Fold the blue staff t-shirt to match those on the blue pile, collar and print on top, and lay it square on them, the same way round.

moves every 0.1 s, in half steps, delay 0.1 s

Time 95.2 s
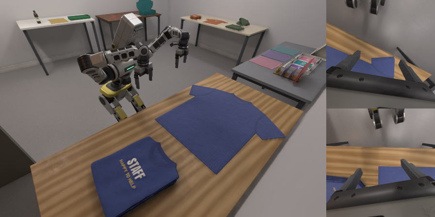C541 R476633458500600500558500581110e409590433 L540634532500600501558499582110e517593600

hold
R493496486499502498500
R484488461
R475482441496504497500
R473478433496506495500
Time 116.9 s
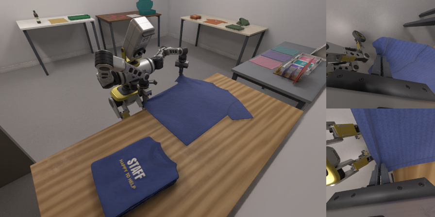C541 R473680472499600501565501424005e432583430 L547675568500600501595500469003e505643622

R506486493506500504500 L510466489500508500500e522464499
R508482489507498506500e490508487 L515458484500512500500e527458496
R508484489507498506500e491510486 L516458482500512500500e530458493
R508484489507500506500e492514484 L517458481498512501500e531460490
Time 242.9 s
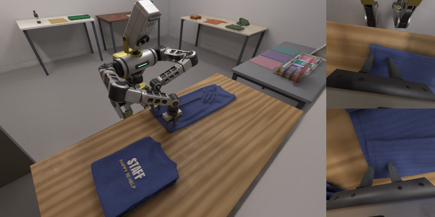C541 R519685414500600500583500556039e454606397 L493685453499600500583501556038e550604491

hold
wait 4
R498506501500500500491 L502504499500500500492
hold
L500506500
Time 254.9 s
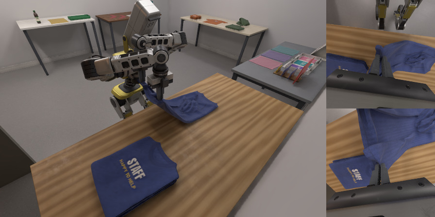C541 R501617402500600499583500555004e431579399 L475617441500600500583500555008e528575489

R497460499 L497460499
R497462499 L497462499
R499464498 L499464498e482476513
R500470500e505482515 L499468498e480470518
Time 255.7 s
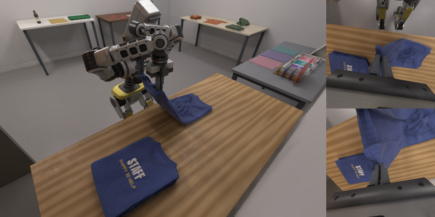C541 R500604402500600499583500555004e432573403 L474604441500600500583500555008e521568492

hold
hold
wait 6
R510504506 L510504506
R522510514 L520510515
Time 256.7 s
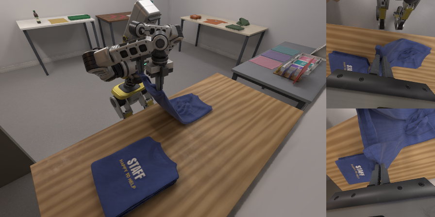C541 R501604402500600499583500555004e432573403 L474604441500600500583500555008e521568492

R529514519 L527514520
R529514519 L529514519
R529516519502500499500 L529516519
R532518520 L532518520
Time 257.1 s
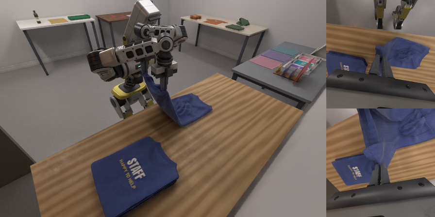C541 R506607405500600499583500555004e437573404 L480607445500600500583500555008e528568494

R534520521 L533518524
R535518523 L533518524
R535520523 L533520524
R535522523e531500514 L536522525e538508529
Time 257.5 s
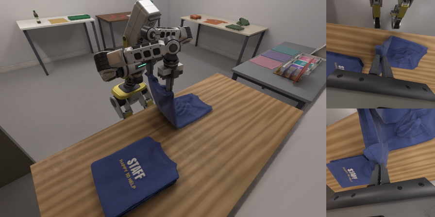C541 R514611410500600500583500555004e443574406 L487611450500600500583500555008e536570499

R535524523500498500500 L536524525499500503500e540510532
R536522525 L535524523
R535524523499500503500 L535524523499500503500
R534526521497500504500 L535524523497500504500
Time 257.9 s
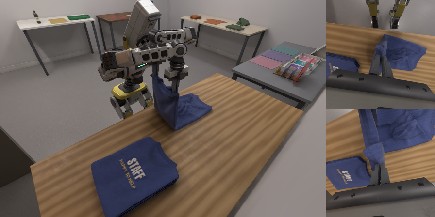C541 R521616415500600500583500556004e450575408 L494616455499600499583501555008e544573505

R534526521497500504500 L533526524
R533526524497500504500 L533526522499500503500
R531526523 L532526520499500503500
R532526520499500503500 L532526520497500504500
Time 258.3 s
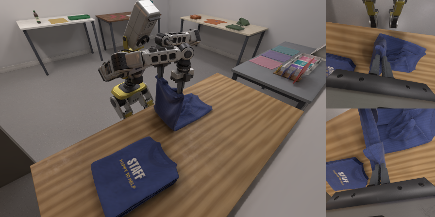C541 R528622420496600498583504556004e458577412 L502622459497600498583504555008e552577511

R529526519499500503500 L529526519497500504500
R528526518497500504500 L526524519
R526524517 L526524519499500503500
R526522517498500501500 L526524517
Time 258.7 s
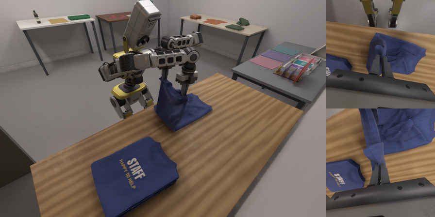C541 R534627424494600497583507556004e466580416 L508627464495600496583507555008e559582517

R523520516498500501500 L523522516499500503500
R519518513 L519518513499500503500
R511512508498500501500 L512510507
hold
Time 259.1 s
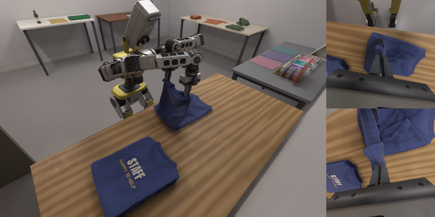C541 R539631427493600496583508556004e471582420 L512631467492600495583509555008e563587523

hold
hold
hold
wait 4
R498500496501502502500 L497500499 B501500501
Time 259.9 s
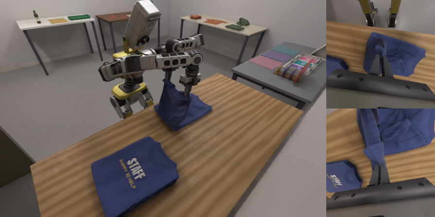C541 R539631428493600495583508556004e471583420 L513631467493600495583509555008e563587524

R496500497 B501500503
R495502498 L496500497 B501500506
R493500499 L495500498500502500500 B501500509
R491498495499502498500 L493500499 B502500512
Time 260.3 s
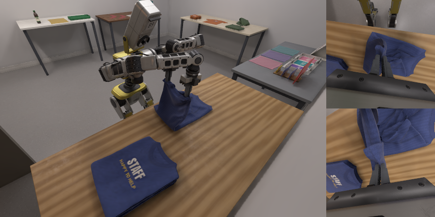C541 R539631428492600496582509556004e472583420 L513632467493600495582509556008e563587524

R488500493500504500500 L492500497500504500500 B503500514
R482500491500506500500 L489500496500504500500 B503500516
R480500490500506500500e481488487 L488500493500506500500e493492490 B503500518
R478500486500506500500 L485500492500506500500 B503500520
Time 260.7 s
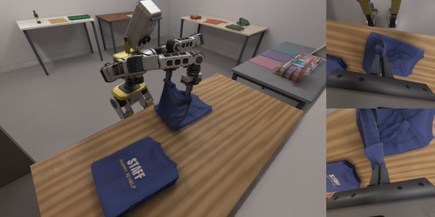C541 R541631429493600495582508557004e474582417 L513632468493600495581509557008e563586526

R475500485500506500500 L484500490500506500500 B504500521
R474500481500508500500 L484500490498508501500 B504500522
R470500479500508500500 L481500489498508501500 B504500523
R468500480501508502500 L481500487500508500500 B504500524
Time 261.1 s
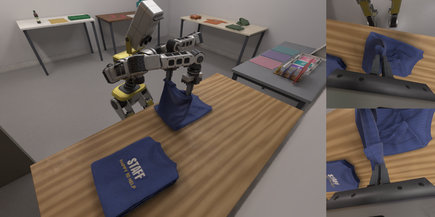C541 R542631430493600495581508558004e476580414 L514632469493600494581509558008e562585529

R468500480501508502500 L480500485500508500500 B505500524
R467500478500510500500 L481500487500510500500 B505500524
R467500478500510500500 L481500487500510500500 B504500523
R467498478500508500500 L480500485500508500500 B504500523
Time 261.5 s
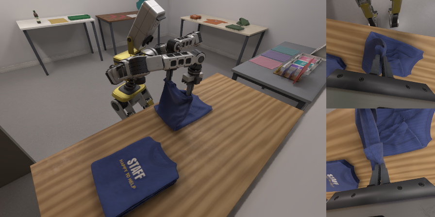C541 R542631431493600495581508559004e478579409 L514632469493600494581509558008e560585530

R469500477500508500500 L480500485500508500500 B504500522
R471500476500510500500 L482500486500508500500 B504500520
R470500479500510500500e471492481 L482500486500510500500 B503500519
R471498481500508500500e473492484 L483500488500508500500 B503500517
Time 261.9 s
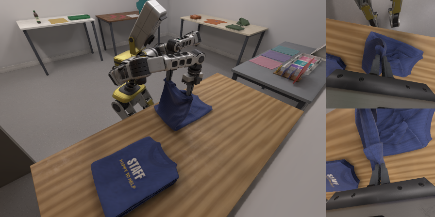C541 R542631430493600496581508558004e480579404 L514632469493600495580509559008e558584531

R475500481500506500500e475496485 L486500489500506500500 B503500515
R478500482501506502500 L488500488500506500500 B502501513
R479500483501506502500 L489498490500506500500 B502500511
R482500486498506501500 L489500492500506500500 B501500508
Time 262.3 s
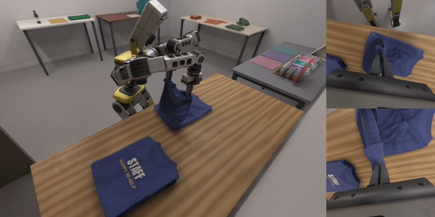C541 R541631430493600496581508558004e480578401 L514632468493600495581509558008e557584531

R487500486 L491500491500506500500 B501500505
R490500489500504500500 L494500492 B501500503
R492498493 L496500495500502500500
R493500494500502500500
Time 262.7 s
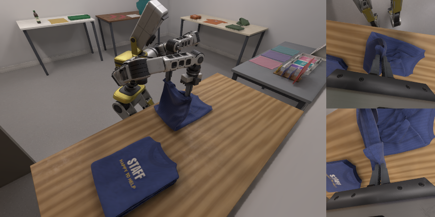C541 R540631428493600496582509556004e479578399 L513632467493600495582509556008e556584530

L497500499500502500500
R499500498 L499500498
L499500498
hold
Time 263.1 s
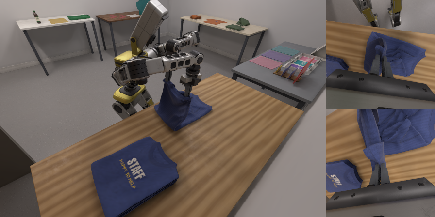C541 R539631427493600495582509556004e479578398 L513632467493600495583509556008e556584530

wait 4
R501500502 L503500501
R507506506 L507506506
R515512513498500501500 L515512513499500503500
R521516517497500504500 L521516517
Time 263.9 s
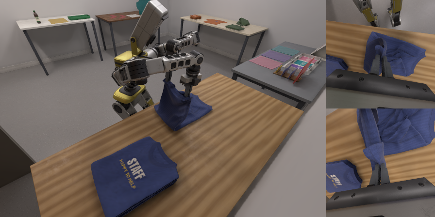C541 R540632428493600496582509556004e479578398 L513632467493600495583509556008e556585530

R521518517 L524516518499500503500
R521520517 L521518517499500503500
R524520518498500501500 L521520517
R526520519 L525520519496500502500
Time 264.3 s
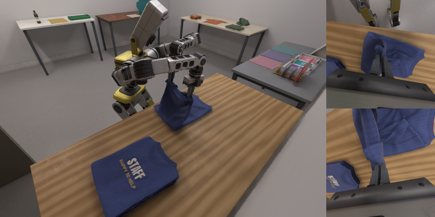C541 R544636431491599494582511556004e485579402 L518636471491599494583511555008e560588536

R525522521497500504500 L527522520497500504500
R525524521 L527522520
R527524520499500503500 L527524520499500503500
R528524518499500503500 L527524520
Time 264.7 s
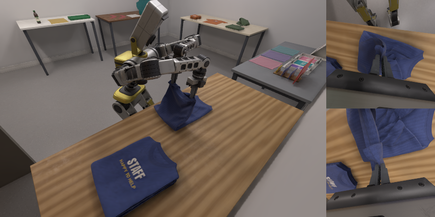C541 R550640436489599493582513556004e492581407 L523640475489599493582513555008e563593542

R529526519497500504500 L528524522497500504500
R528528522 L529526519497500504500
R528526522496502502500 L530528521
R529526519 L530526521499500503500
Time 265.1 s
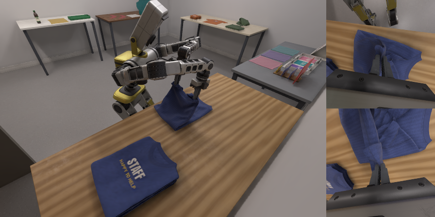C541 R556646440487599491582516556004e499585412 L529646479487599491582516555008e565598550

R529528519498500501500 L530526521
R530530521 L529528519
R530530521 L529530519
R529530519 L529530519e499512531
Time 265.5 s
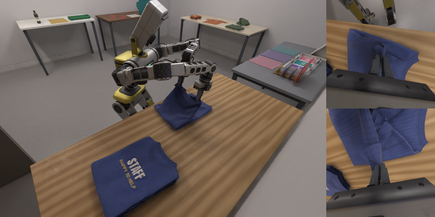C541 R562652444486598490582517555004e505590419 L535652484485598490582517555008e566603557

R529530519 L529530519
R529528519 L529528519
R528528518 L529528519
R528528518 L528528518
